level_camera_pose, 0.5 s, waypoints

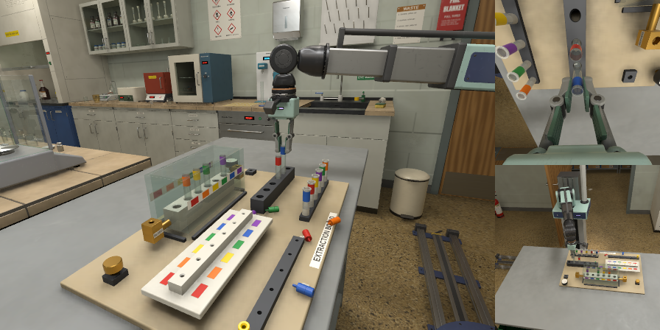R 94 198 726, 0 100 0, -90 0 44, 15. Base. Camera 1193, -1 32 95, 100 3 0
R524549431500600500410500544015 B500500500

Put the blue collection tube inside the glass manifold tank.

R511518426500600500410500544012
